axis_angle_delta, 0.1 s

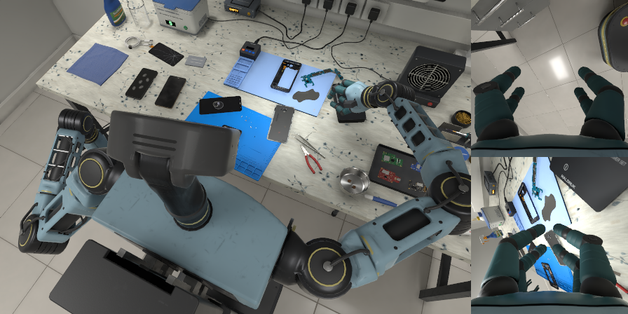R 627 -142 891, 36 61 -71, -37 -61 -71, 10, tips 18 -13 131, 19 13 131, -19 12 131, -19 -12 131. L 191 509 777, 7 13 -99, -45 -88 -14, 83, tips 19 50 131, 19 -50 131, -19 -50 131, -19 50 132. Camera -54 -164 1662, 41 25 -88, 44 -90 -6

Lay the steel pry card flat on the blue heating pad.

done
